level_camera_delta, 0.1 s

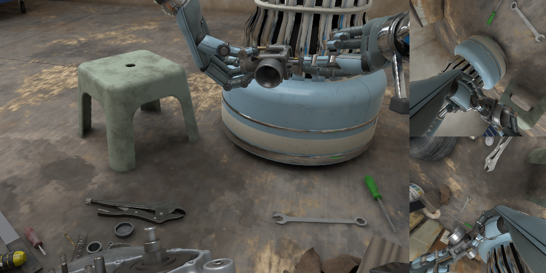R 85 221 647, 98 -2 -18, 5 98 17, 27, tips 16 71 126, 25 115 127, 7 114 126, -11 107 122, -28 110 106. L 185 210 601, -90 16 40, -43 -41 -80, 18, tips 16 -72 127, 25 -106 128, 7 -106 127, -9 -63 71, -21 -60 63. Camera 581, 0 52 86, 100 0 0

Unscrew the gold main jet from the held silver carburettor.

R500499500500500500485t501513497i498482496m500489497r500501500l500500500 L501502502470505512500t500500500i500500500m500500500r500500500l501500500
